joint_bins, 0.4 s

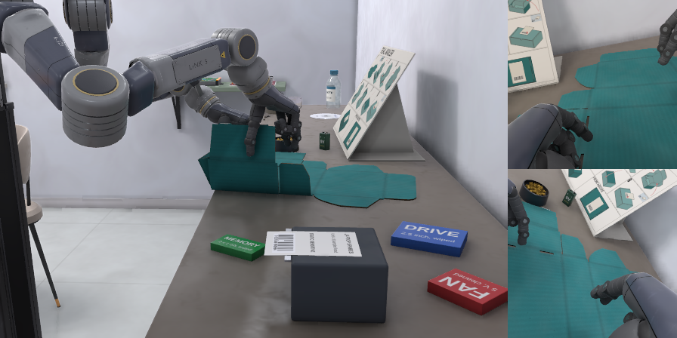R joints 31 62 -75 88 61 -64 4, 532 -22 95, -3 4 -100, 68 73 1, 96, tips 16 -9 122, 24 104 125, 6 106 126, -10 40 66, -21 39 60. L joints 107 22 -115 117 22 -55 35, 451 152 37, 18 -44 -88, -97 -20 -10, 49, tips 15 -3 124, 15 -90 126, 6 -43 74, -10 -40 66, -21 -39 60. Torso joints 622. Base. Camera 591 -1119 342, -8 96 -26, 100 8 -1

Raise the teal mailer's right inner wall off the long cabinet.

118 121 123 140 99 125 168 255 128 128 128 128 128 128 128 128 128 129 128 128 128 128 128 128 128 128 128 128 128 128 130 128 128 128 128 128 128 128 128 128 128 128 128 128 128 128 128 128 128 128
